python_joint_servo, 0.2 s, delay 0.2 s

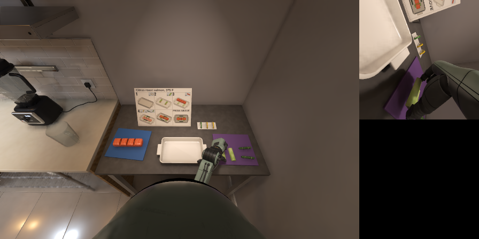R joints 26 -5 110 -15 -56 -32, 506 -284 917, -3 -60 -80, 100 -7 2, 59, tips 19 3 151, 20 110 152, 8 53 77, -14 50 68. Torso joints 748. Base. Head 0 50. Camera 107 -1 1724, 64 0 -77, 0 -100 0
arm.servo_j([0.458, -0.082, 1.925, -0.261, -0.981, -0.563])
arm.gripper.move(0.059)
arm.move_thumb(0.019, 0.003, 0.151)
arm.move_index(0.020, 0.110, 0.152)
arm.move_middle(0.008, 0.053, 0.077)
arm.move_ring(-0.014, 0.050, 0.068)
torso.move(0.748)
base.move(0.000, 0.000, 0.000)
head.move(0.001, 0.874)

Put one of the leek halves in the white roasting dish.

arm.servo_j([0.239, -0.115, 2.044, -0.414, -1.127, -0.383])
arm.gripper.move(0.056)
arm.move_thumb(0.019, 0.005, 0.151)
arm.move_index(0.020, 0.108, 0.153)
arm.move_middle(0.008, 0.054, 0.076)
arm.move_ring(-0.014, 0.051, 0.067)
head.move(0.004, 0.874)
